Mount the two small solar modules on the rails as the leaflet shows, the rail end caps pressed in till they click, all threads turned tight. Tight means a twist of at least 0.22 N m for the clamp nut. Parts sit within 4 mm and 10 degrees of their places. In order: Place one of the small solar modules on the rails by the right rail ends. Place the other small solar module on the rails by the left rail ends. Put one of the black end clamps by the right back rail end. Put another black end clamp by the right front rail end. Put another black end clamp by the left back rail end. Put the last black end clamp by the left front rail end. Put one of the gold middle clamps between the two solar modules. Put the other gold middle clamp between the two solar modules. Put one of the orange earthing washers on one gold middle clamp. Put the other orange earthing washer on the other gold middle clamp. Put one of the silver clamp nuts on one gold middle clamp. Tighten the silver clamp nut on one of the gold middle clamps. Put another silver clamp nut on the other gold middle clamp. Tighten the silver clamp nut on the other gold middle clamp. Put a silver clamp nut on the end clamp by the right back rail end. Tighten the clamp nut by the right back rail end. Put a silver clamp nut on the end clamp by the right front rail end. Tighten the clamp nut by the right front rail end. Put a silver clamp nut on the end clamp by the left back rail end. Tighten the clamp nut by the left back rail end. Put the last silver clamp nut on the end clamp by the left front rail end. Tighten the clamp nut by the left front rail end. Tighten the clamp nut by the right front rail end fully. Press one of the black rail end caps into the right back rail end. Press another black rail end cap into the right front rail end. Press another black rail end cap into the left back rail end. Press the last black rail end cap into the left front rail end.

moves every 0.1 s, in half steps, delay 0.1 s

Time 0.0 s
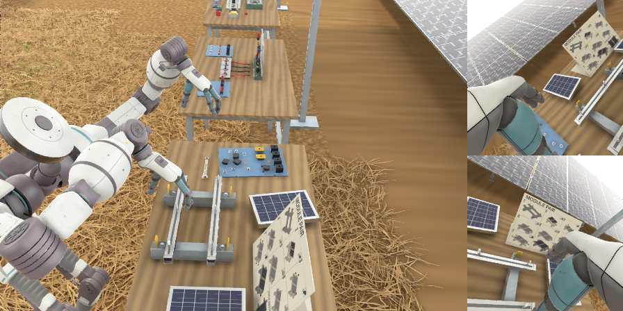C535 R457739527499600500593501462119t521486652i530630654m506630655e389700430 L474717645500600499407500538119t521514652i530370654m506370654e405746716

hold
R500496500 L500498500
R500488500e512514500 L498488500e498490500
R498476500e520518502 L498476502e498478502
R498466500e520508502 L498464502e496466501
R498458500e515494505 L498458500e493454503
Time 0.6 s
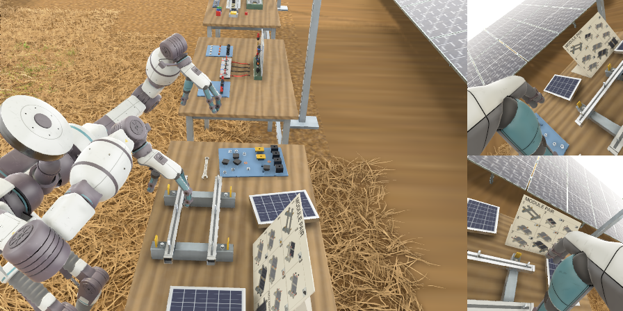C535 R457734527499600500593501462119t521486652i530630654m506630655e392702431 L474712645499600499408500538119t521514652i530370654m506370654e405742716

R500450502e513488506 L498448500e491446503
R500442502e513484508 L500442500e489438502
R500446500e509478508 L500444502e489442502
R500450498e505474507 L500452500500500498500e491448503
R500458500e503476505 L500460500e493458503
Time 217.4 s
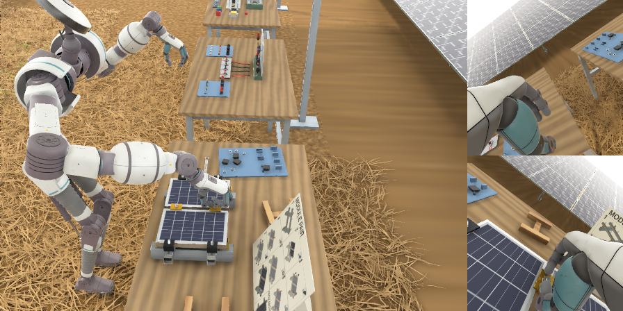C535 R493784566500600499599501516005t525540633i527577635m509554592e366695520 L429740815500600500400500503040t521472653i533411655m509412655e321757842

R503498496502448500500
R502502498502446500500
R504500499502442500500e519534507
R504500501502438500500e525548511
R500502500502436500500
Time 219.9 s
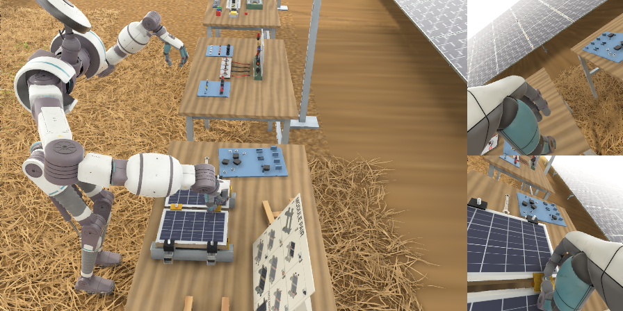C535 R494785566499600500564501577000t523542633i527572635m509554585e373702523 L429740815500600500400500503040t521472653i533411655m509412655e321758842

R496500497500564498500m500500496
R496500499500560498500
R496500501500558498500e479482492
R496500501500556500500m500501498
R496500501500558500500
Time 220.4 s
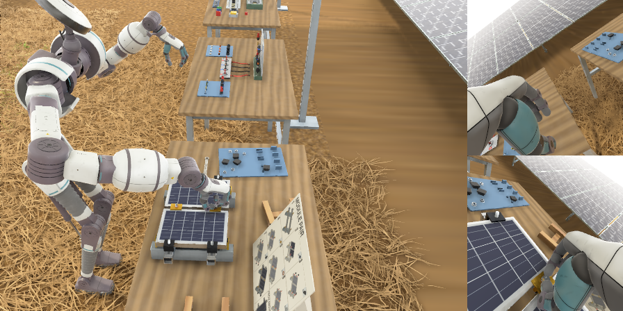C535 R493785566500600500595500532000t523542633i527572635m509554580e366698520 L430740815500600500400500503040t521472653i533411655m509412655e321757842

R496498501498560500500
R496498501498560500500
R497498504498562500500
R497498504500572498500
R497498504500584498500
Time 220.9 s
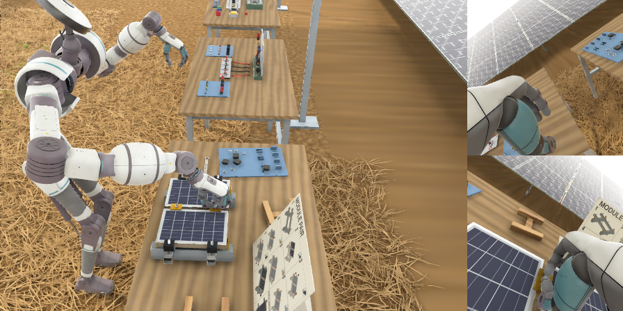C535 R493785566499600500599501485001t523543633i527572635m509555579e367698520 L430740815500600500400500503040t521472653i533411655m509412655e321757842

R497498504498594500500
R497498504498602502500e581504537
R499498504498608502500
R499498506498610502500e601506557
R499498506498610502500
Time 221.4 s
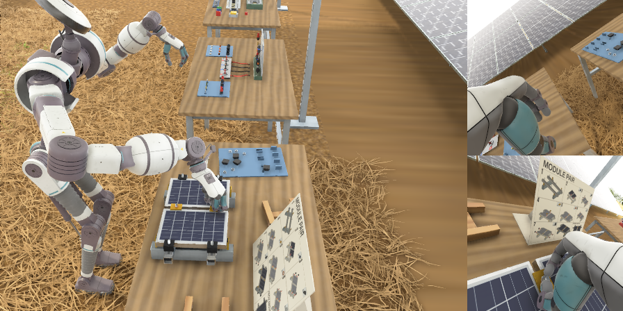C535 R492785566500600501546501411001t523542633i527572635m509555579e387701530 L429740815500600500400500503040t521472653i533411655m509412655e321757842

R501498504498610502500e592514563
R501498504500610502500
R503498505500610502500e574520562
R503498505498596502500e561504554
R504498503498568502500e544486538
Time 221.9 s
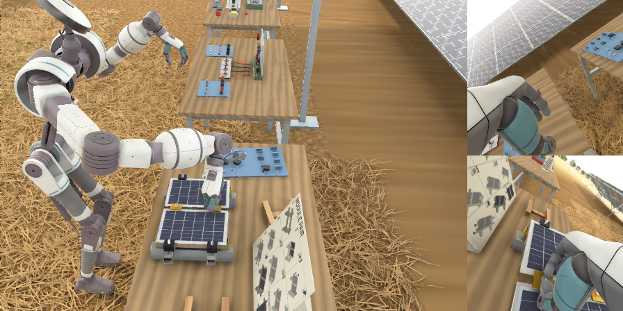C535 R492785567500600501452501412001t523543633i527572635m509555579e406705544 L429740815500600500400500503040t521472653i533411655m509412655e321757842

R504498501498540500500
Re512490510
hold
Rt503509496i502491495
Rt502508497i501492496m500500501
